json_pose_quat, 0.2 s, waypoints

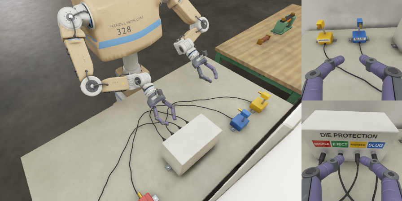R 522 -122 110, 90 -1 -45, -1 -100 -1, 28, tips 0 -22 146, 0 23 147. L 480 224 138, 91 0 -42, 0 -100 0, 27, tips 0 22 146, 0 -22 147. Base. Camera 847 -456 775, -54 38 -75, 62 79 -4
{"right": {"position": [0.522, -0.122, 0.110], "rotation": [0.001, 0.850, -0.007, 0.526], "gripper": 0.028, "thumb": [0.000, -0.022, 0.146], "index": [0.000, 0.023, 0.147]}, "left": {"position": [0.480, 0.224, 0.138], "rotation": [0.000, 0.843, 0.000, 0.537], "gripper": 0.027, "thumb": [0.000, 0.022, 0.146], "index": [0.000, -0.022, 0.147]}, "base": [0.000, 0.000, 0.000]}

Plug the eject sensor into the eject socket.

{"right": {"position": [0.504, -0.165, 0.122], "rotation": [0.002, 0.848, -0.002, 0.530], "gripper": 0.027, "index": [0.000, 0.022, 0.146]}, "left": {"rotation": [-0.001, 0.843, -0.001, 0.537]}}
